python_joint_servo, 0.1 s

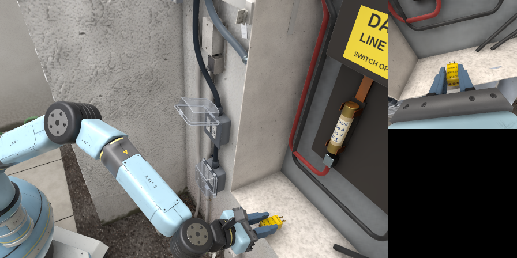R joints -17 57 -45 67 -60 -64 -104, 1141 73 1071, 72 63 -27, 66 -75 0, 29. Camera 1093 -384 1748, -24 72 -65, 95 32 0
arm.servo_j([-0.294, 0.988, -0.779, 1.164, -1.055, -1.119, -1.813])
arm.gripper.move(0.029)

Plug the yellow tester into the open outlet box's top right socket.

arm.servo_j([-0.301, 0.940, -0.785, 1.269, -1.058, -1.163, -1.870])
arm.gripper.move(0.001)
